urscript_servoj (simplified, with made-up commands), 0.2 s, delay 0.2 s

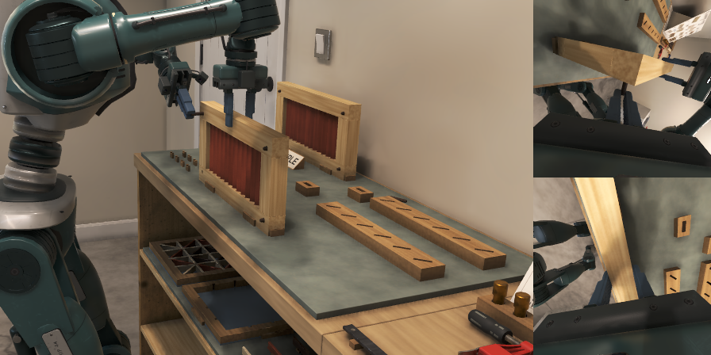R joints 104 -1 -99 87 -76 83 -16, 391 90 204, 0 -1 -100, 98 21 0, 35. L joints 107 109 -118 130 -51 55 16, 301 266 191, 23 -79 -57, 10 -56 82, 7. Torso joints 463. Base. Camera 131 -1316 484, 22 94 -27, 98 -22 4
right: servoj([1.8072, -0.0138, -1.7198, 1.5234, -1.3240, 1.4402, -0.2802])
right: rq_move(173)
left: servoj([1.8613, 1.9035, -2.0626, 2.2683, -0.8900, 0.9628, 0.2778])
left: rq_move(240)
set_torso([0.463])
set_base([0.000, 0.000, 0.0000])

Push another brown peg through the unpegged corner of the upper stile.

right: rq_move(255)
left: servoj([1.8693, 1.8162, -2.0680, 2.1883, -0.8384, 0.9560, 0.2662])
left: rq_move(255)
